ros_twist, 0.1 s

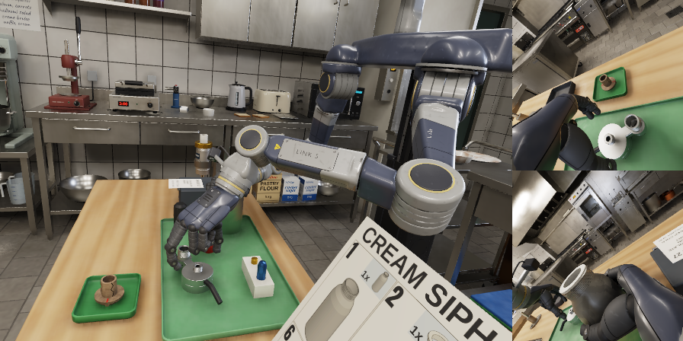R 477 6 956, 27 95 -17, 96 -28 0, 65, tips 16 10 125, 21 91 126, 4 89 125, -12 92 121, -27 93 108. L 586 214 914, 0 0 -100, -92 -40 0, 75, tips 15 -2 124, 24 -92 125, 6 -92 125, -10 -40 66, -21 -39 59. Base. Camera 664 758 1266, -30 -90 -30, -95 29 9

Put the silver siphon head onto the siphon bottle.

right_twist: {linear: {x: 0.000, y: 0.000, z: 0.000}, angular: {x: 0.00, y: 0.00, z: 0.00}}
right_gripper: {position: 0.051}
right_thumb: {thumb_x: 0.000, thumb_y: 0.000, thumb_z: 0.000}
right_index: {index_x: 0.000, index_y: 0.000, index_z: 0.000}
right_middle: {middle_x: 0.000, middle_y: 0.000, middle_z: 0.000}
right_ring: {ring_x: 0.000, ring_y: 0.000, ring_z: 0.000}
right_little: {little_x: 0.000, little_y: 0.000, little_z: 0.000}
left_twist: {linear: {x: 0.000, y: 0.000, z: 0.000}, angular: {x: 0.00, y: 0.00, z: 0.00}}
left_gripper: {position: 0.075}
left_thumb: {thumb_x: 0.000, thumb_y: 0.000, thumb_z: 0.000}
left_index: {index_x: 0.000, index_y: 0.000, index_z: 0.000}
left_middle: {middle_x: 0.000, middle_y: 0.000, middle_z: 0.000}
left_ring: {ring_x: 0.000, ring_y: 0.000, ring_z: 0.000}
left_little: {little_x: 0.000, little_y: 0.000, little_z: 0.000}
cmd_vel: {linear: {x: 0.000, y: 0.000}, angular: {z: 0.00}}
